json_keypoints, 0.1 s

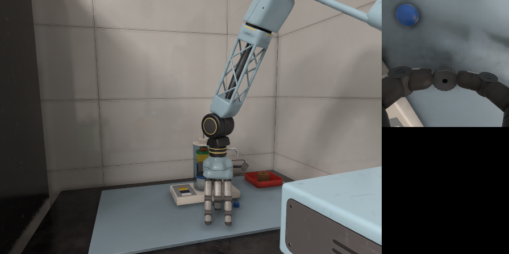R 695 42 34, 0 0 -100, -90 44 0, 26, tips 0 -27 157, 30 99 175, 0 23 160, -30 99 175. Camera -33 414 415, 93 -35 -13, -36 -93 -1
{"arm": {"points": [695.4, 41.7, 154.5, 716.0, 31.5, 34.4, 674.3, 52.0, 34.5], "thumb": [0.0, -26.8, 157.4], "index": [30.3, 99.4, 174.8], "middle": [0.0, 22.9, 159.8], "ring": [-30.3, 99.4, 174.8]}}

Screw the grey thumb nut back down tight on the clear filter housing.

{"arm": {"points": [695.5, 41.7, 159.3, 709.4, 34.8, 39.3, 681.0, 48.8, 39.3], "thumb": [0.0, -22.4, 155.7], "index": [30.3, 98.1, 175.5], "middle": [0.0, 14.9, 156.8], "ring": [-30.3, 98.1, 175.6]}}
